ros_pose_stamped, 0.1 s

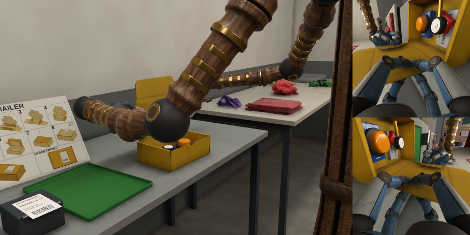R 665 -101 943, 3 93 -38, 72 24 65, 11, tips 0 -16 174, 14 -2 173, -1 15 173, -13 1 174. L 672 93 942, -3 -93 -38, -70 29 -65, 13, tips 0 12 175, 13 1 174, 0 -20 172, -16 -2 175. Base. Camera -190 1010 1255, 58 -78 -23, -80 -60 -2
right_pose: {position: {x: 0.6646, y: -0.1009, z: 0.9431}, orientation: {x: -0.332, y: -0.761, z: -0.519, w: 0.205}}
right_gripper: {position: 0.0111}
right_thumb: {thumb_x: 0.0000, thumb_y: -0.0157, thumb_z: 0.1741}
right_index: {index_x: 0.0141, index_y: -0.0021, index_z: 0.1732}
right_middle: {middle_x: -0.0011, middle_y: 0.0150, middle_z: 0.1728}
right_ring: {ring_x: -0.0133, ring_y: 0.0010, ring_z: 0.1739}
left_pose: {position: {x: 0.6723, y: 0.0932, z: 0.9423}, orientation: {x: 0.307, y: -0.771, z: 0.511, w: 0.223}}
left_gripper: {position: 0.0126}
left_thumb: {thumb_x: 0.0000, thumb_y: 0.0121, thumb_z: 0.1753}
left_index: {index_x: 0.0125, index_y: 0.0007, index_z: 0.1737}
left_middle: {middle_x: -0.0002, middle_y: -0.0201, middle_z: 0.1722}
left_ring: {ring_x: -0.0159, ring_y: -0.0015, ring_z: 0.1753}
base: {forward: 0.0000, left: 0.0000, turn_left: 0.000}

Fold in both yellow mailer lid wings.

right_pose: {position: {x: 0.6650, y: -0.1005, z: 0.9433}, orientation: {x: -0.332, y: -0.761, z: -0.519, w: 0.205}}
right_gripper: {position: 0.0000}
right_thumb: {thumb_x: 0.0000, thumb_y: -0.0107, thumb_z: 0.1720}
right_index: {index_x: 0.0091, index_y: -0.0011, index_z: 0.1712}
right_middle: {middle_x: 0.0009, middle_y: 0.0120, middle_z: 0.1718}
right_ring: {ring_x: -0.0053, ring_y: -0.0019, ring_z: 0.1699}
left_pose: {position: {x: 0.6733, y: 0.0931, z: 0.9432}, orientation: {x: 0.307, y: -0.771, z: 0.512, w: 0.223}}
left_gripper: {position: 0.0000}
left_thumb: {thumb_x: 0.0000, thumb_y: 0.0062, thumb_z: 0.1724}
left_index: {index_x: 0.0117, index_y: 0.0008, index_z: 0.1738}
left_middle: {middle_x: 0.0001, middle_y: -0.0189, middle_z: 0.1723}
left_ring: {ring_x: -0.0069, ring_y: 0.0015, ring_z: 0.1713}
base: {forward: -0.0001, left: -0.0001, turn_left: 0.000}
